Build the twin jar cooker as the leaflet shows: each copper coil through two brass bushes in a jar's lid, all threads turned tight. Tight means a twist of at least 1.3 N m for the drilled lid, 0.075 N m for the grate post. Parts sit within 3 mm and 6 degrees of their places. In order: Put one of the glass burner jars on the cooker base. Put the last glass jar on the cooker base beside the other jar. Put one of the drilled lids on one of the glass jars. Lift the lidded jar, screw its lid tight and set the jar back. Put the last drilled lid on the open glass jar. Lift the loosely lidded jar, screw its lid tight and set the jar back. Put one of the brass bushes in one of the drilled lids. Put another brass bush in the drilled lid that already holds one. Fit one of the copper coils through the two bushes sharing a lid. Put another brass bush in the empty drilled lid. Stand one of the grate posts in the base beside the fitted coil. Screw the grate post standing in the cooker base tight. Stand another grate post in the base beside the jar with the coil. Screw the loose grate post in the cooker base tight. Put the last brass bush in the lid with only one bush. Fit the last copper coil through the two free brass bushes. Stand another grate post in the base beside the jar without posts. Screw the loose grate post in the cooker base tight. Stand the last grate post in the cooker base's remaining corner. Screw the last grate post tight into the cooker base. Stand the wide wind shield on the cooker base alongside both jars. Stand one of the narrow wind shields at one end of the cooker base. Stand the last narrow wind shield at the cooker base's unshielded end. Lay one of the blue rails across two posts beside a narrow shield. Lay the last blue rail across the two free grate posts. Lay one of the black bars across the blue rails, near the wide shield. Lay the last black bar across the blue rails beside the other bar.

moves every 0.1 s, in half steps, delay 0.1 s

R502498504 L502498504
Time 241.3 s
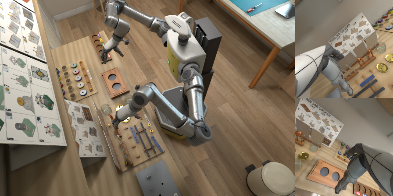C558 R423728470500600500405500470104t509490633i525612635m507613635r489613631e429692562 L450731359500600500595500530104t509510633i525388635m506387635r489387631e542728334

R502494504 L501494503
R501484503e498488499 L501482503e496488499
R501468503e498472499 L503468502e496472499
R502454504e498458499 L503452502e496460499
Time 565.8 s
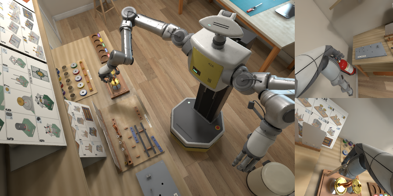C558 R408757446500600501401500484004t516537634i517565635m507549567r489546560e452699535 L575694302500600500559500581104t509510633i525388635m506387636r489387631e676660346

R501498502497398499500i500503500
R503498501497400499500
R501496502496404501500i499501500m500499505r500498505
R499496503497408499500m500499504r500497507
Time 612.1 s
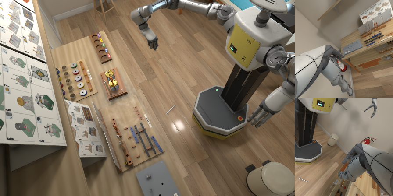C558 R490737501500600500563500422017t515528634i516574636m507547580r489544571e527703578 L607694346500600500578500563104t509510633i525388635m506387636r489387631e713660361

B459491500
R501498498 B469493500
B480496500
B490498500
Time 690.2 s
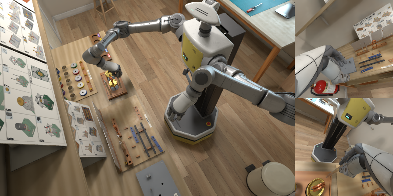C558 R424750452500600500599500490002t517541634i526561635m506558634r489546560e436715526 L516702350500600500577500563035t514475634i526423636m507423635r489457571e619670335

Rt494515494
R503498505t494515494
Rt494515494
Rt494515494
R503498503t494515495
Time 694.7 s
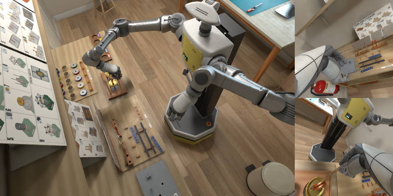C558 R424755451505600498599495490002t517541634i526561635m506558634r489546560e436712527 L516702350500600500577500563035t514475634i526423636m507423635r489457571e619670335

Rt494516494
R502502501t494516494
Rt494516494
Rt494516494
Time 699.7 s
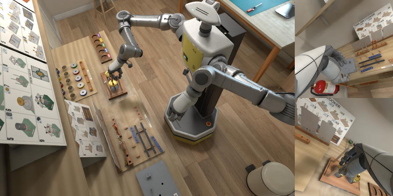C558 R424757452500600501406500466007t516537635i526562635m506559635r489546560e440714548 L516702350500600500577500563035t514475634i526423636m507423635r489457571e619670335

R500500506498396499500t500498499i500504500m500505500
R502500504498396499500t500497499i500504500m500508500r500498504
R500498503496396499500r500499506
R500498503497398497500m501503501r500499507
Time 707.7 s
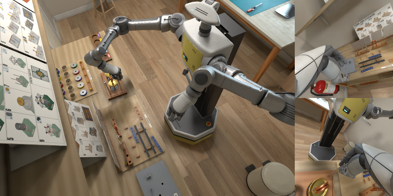C558 R424757451500600500597500476003t517540634i526559635m507560635r489544568e436709531 L516702350500600500577500563035t514475634i526423636m507423635r489457571e619670335

R503498503500596500500t502519493i498490496m499491496r500500497
R503498505499612502500t502522492i497489496m499490496r500500497e525490606
R502498504497616500500t502524490i497488495m499489495r500501497
R502498504497616500500t502524490r500501497e531470593
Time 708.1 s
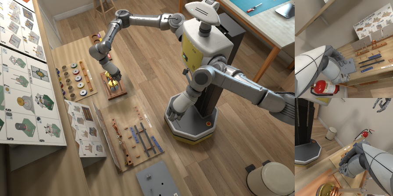C558 R424757452499600501556502417002t517541634i526558635m506560635r489544564e440707550 L516702351500600500577500563035t514475634i526423636m507423635r489457571e619670335

R500498503497614500500t502523490r500501497
R502498501499608502500t502523491r500501498
R504498501496606502500t502523490r500501499
R503498500496610502500t502523490r500502499e505530515
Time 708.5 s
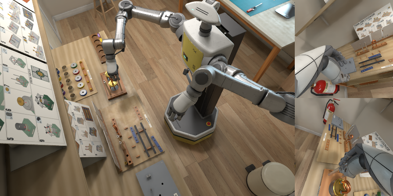C558 R424757452501600502482502402001t517542634i527558635m506559635r489546561e445702562 L516702351500600500577500563035t514475634i526423636m507423635r489457571e619670335

R503498500497614503500t502523490 Le494506495
R503498500499614502500t502523490
R501498498500614503500t502523490
R500496500500616503500t502523490
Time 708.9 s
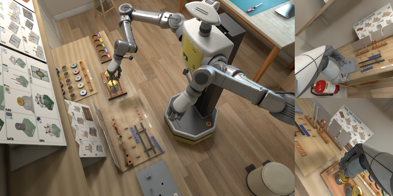C558 R424757452501600500423501436000t517542633i527558635m506559635r489547560e444709560 L516702351500600500577500563035t514475634i526423636m507423635r489457571e619670335

R500496500500606503500t502523490e469512402
R499496502502566501500t502523490
R499496502503526503500t502523490
Rt502523490
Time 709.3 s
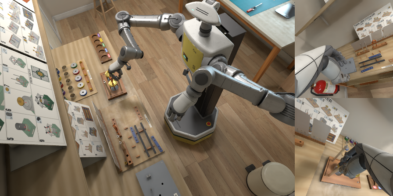C558 R424757451500600499400500491000t517541634i527558635m506558635r489547560e439712543 L516702350500600500577500563035t514475634i526423636m507423635r489457571e619670335

Rt502523490
Rt502522491m500491495
R497496503500498500500t501515494i497494497m500495497r500498503
R496496502500486500500t500502498i500502499m501503499r500497507
R496496502500452500500t499494500i499507500m501508500r500497510
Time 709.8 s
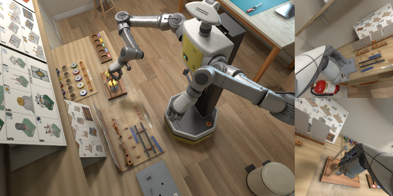C558 R424757451500600500400500490001t517541634i527559635m506558635r489546561e439712543 L516702350500600500577500563035t514475634i526423636m507423635r489457571e619670335

R497496503500418500500t499493501i500508501m501509501r500498507
R500498506500400500500t499495501i499506501m500507501r500500504
R500498506498394499500m500502501e528478577
R500498506498394499500t500500501
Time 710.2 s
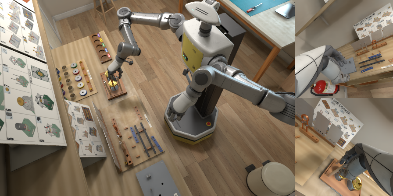C558 R424757451500600501416501445017t516534634i526567635m507567635r489543571e442710555 L516702350500600500577500563035t514475634i526423636m507423635r489457571e619670335

R500496503497396500500t500501500m500499500
R499496502497398500500m500499500
R499496502498396499500
R499496502498396499500
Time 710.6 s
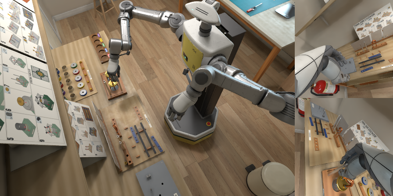C558 R424758452500600502474502403017t516534635i525567635m507567635r489544571e445704562 L516702351500600500577500563035t514475634i526423636m507423635r489457571e619670335

R500496500497396497500
R503496500497396497500
R503496500500394497500
R503496500501394498500
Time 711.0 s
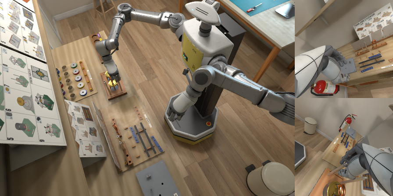C558 R423757452499600500553500415016t516534634i525567635m507567635r489544571e440707550 L516702351500600500577500563035t514475634i526423636m507423635r489457571e619670335

R504496498501394498500e473514394
R504498498501396498500
R503496500501406498500
R503496500501438498500
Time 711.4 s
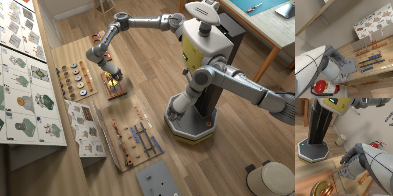C558 R424757451500600499596500472016t516534634i525567635m507567635r489544571e436710531 L516702350500600500577500563035t514475634i526423636m507423635r489457571e619670335

R503498503
hold
hold
hold
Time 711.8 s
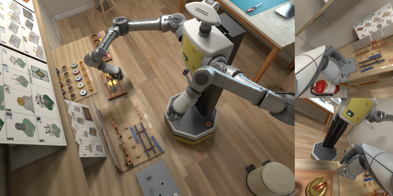C558 R424757452500600500599500490016t516534634i525567635m507567635r489544571e436710527 L516702351500600500577500563035t514475634i526423636m507423635r489457571e619670335

R502498501t500501500m500499500
R502498501500502500500t501504500i500496500m500496500
R502498501500506500500t501505500i500495500m500495500
R500498503500508500500t501505500i500495500m500495500
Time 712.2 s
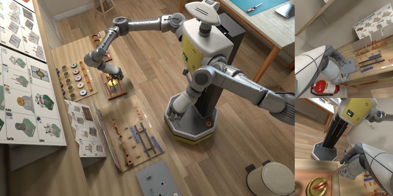C558 R424757451500600500599500489012t516537634i525565636m507564636r489544571e436710527 L516702350500600500577500563035t514475634i526423636m507423635r489457571e619670335

R502498504499508502500t500501500i500494500m500494500
R503498503499506502500t500499500i500494500m500499500
R503498503500506500500t500502499i500497499m500498499
R500500503500508500500t501513496i499497498m499495497r500500499
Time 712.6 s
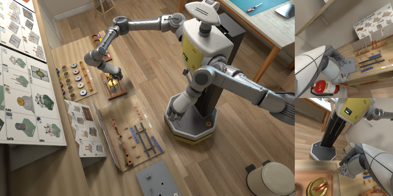C558 R424757451500600500599500484007t516537635i526559636m507561636r489544571e436710529 L516702350500600500577500563035t514475634i526423636m507423635r489457571e619670335

R500500503500514500500t502520493i498494497m499491496r500500497e501494508
R500498503500550500500t502520493i498492497m499491496r500500497
R502498504500588500500t502518494r500500497
R502498504499610502500t501517494r500500497e522488603
